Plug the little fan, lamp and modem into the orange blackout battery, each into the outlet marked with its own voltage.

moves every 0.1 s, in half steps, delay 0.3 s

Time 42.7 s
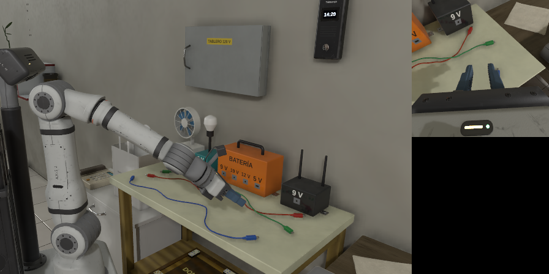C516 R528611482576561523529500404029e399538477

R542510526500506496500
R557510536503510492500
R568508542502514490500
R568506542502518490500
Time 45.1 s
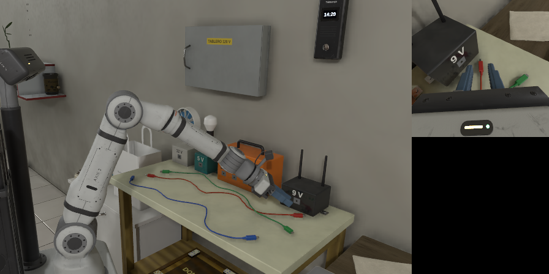C516 R570623507582557494493500400029e444546486

R521540498501500502500
R508532499
R504524498
R500514500
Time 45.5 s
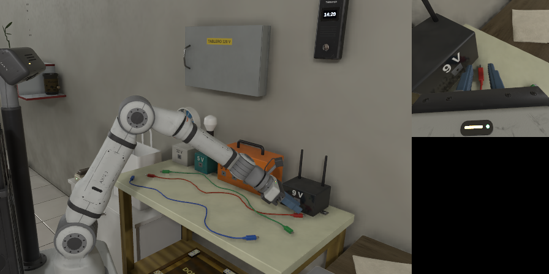C516 R578630506581558494493500400029e453550488

hold
hold
hold
R500500500498500501471
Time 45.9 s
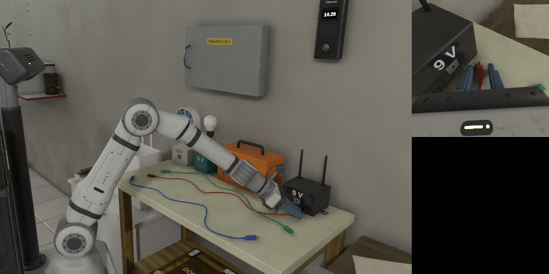C516 R579633506581558494493500400029e455551488

hold
hold
hold
hold
hold
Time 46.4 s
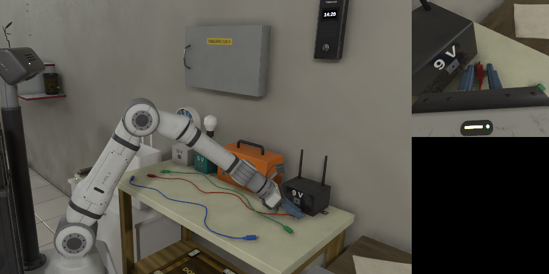C516 R579634506581558494493499400016e455551488

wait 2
R497490499502498499500
R494478496501496497500
R491470495501488497500
R492468497501480497500
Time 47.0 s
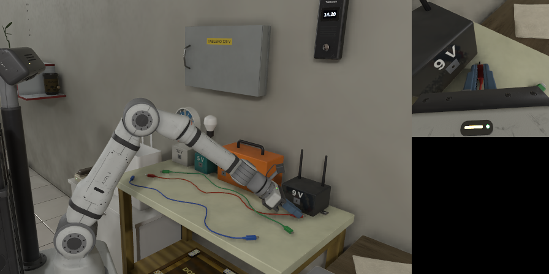C516 R579633506581558494493499400011e455551488

R492466497501472497500
R493464499501466497500
R491464500499464498500
R490466502499462498500
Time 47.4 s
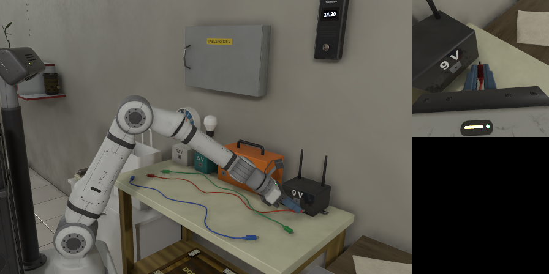C516 R577627505582557505506500400011e450548485

R486468504500462500500
R484472503501464502500
R476484506499464503500
R473498507497464503500
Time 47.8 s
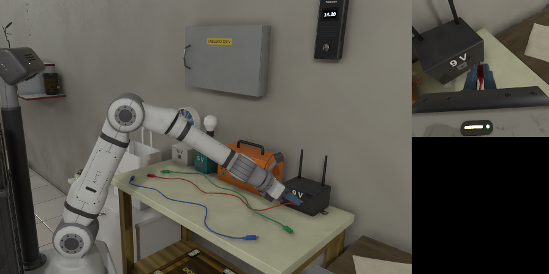C516 R575621506580555523528500404011e447547481

R478518510498464505500
R487528510498464505500
R498530512500468504500
R503526512501472502500
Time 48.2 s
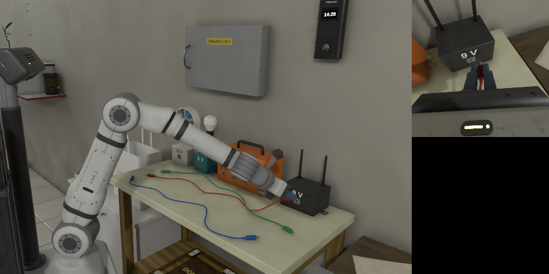C516 R571618507571557542551499414011e445546478

R507520510500480500500
R507516510500488500500
R505508507
hold
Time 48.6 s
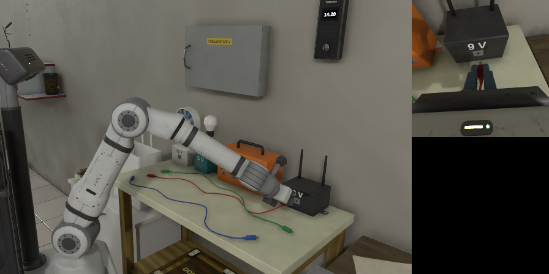C516 R571624509558559556570500428011e453550475

hold
hold
hold
R505500507
R512500512
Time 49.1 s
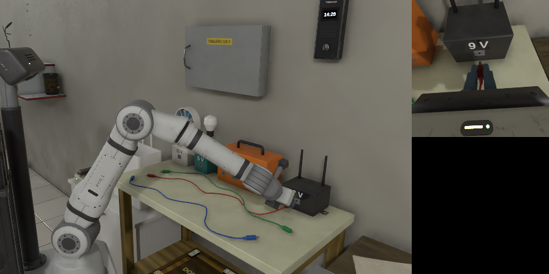C516 R571626510557559558571500430011e455551476

R515500515
R513500514
R510500513
R510500509
R509500507
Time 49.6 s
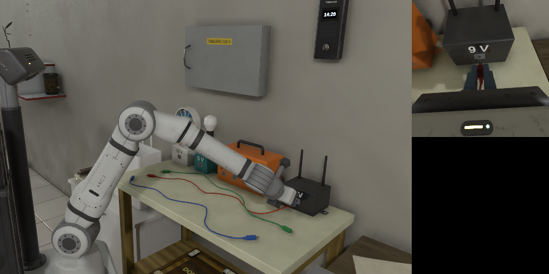C516 R573626513557559558571500430011e457552477

R508500508
R508500509
R512500512501500497500
R515500513
